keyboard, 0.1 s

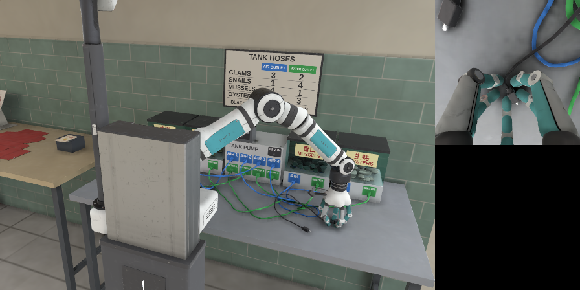R 480 739 1179, 0 100 0, 89 0 46, 33, tips 0 -25 144, 21 -7 144, 15 19 144, -15 19 144, -21 -7 143. Base. Camera 751, 1 34 94, 100 -2 0

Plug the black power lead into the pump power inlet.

> z9 thumb 0 3 0 index -3 1 0 ring 2 -3 0 little 3 1 0
